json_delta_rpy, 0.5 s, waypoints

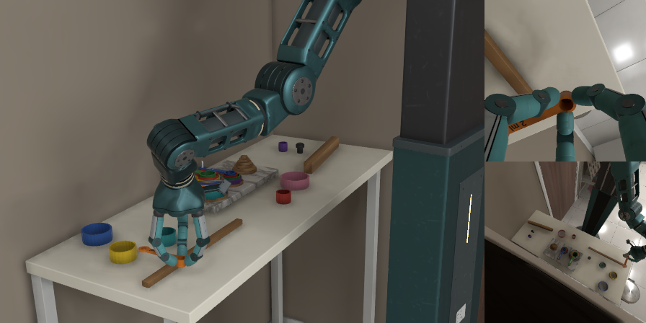R 192 417 61, 0 4 -100, -63 77 3, 16, tips 0 -15 152, 14 8 151, -14 8 152. Base. Camera -588 1151 590, 62 -72 -31, -77 -64 -3

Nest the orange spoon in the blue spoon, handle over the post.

{"arm": {"position": {"x": 29.8, "y": -50.8, "z": 55.0}, "rotation": {"roll": 9.9, "pitch": -6.0, "yaw": 8.0}, "grip": 0.01, "thumb": {"thumb_x": 0.0, "thumb_y": 6.5, "thumb_z": -3.1}, "index": {"index_x": -8.7, "index_y": -5.2, "index_z": -4.7}, "middle": {"middle_x": 9.8, "middle_y": -5.3, "middle_z": -4.7}}}
